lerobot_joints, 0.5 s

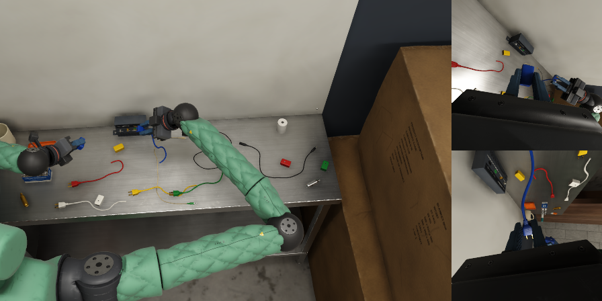R joints 64 77 -59 119 -60 56 -64, 667 -310 253, 19 76 -62, -96 2 -27, 20. L joints 88 30 -83 138 40 -82 135, 591 -93 280, 68 -42 -60, 15 -72 68, 24. Torso joints 728. Camera -291 -546 1624, 53 -4 -85, -4 -100 2
{"right_j1.pos": 63.7, "right_j2.pos": 76.6, "right_j3.pos": -59.3, "right_j4.pos": 119.3, "right_j5.pos": -59.8, "right_j6.pos": 55.7, "right_j7.pos": -64.2, "right_grip.pos": 18, "left_j1.pos": 87.6, "left_j2.pos": 30.2, "left_j3.pos": -83.4, "left_j4.pos": 138.0, "left_j5.pos": 40.2, "left_j6.pos": -82.2, "left_j7.pos": 134.9, "left_grip.pos": 22, "t1.pos": 728.4}

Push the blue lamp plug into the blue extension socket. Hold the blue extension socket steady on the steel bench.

{"right_j1.pos": 47.0, "right_j2.pos": 74.9, "right_j3.pos": -46.6, "right_j4.pos": 121.2, "right_j5.pos": -29.5, "right_j6.pos": 39.3, "right_j7.pos": -119.6, "right_grip.pos": 0, "left_j1.pos": 80.3, "left_j2.pos": 30.5, "left_j3.pos": -71.3, "left_j4.pos": 139.8, "left_j5.pos": 42.3, "left_j6.pos": -68.8, "left_j7.pos": 148.3, "left_grip.pos": 0, "t1.pos": 732.2}
